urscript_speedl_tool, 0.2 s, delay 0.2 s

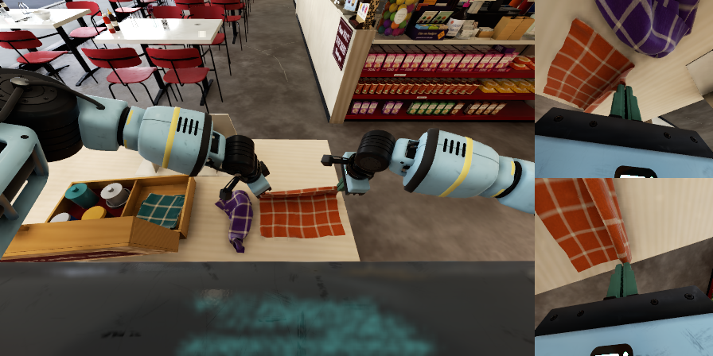R 236 503 364, -1 97 24, 2 -24 97, 2. L -21 505 359, 20 95 25, -53 -11 84, 2. Base. Head 0 52. Camera 623, 0 78 62, 100 0 0

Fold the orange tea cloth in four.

speedl(in_tool([-0.004, -0.084, 0.020, -0.26, 0.03, 0.00]), a=5) # right
rq_move(254) # right
speedl(in_tool([0.043, -0.075, 0.017, -0.23, -0.13, 0.19]), a=5) # left
rq_move(249) # left
set_base([0.000, 0.000, 0.00])
set_head([0.00, 0.00])
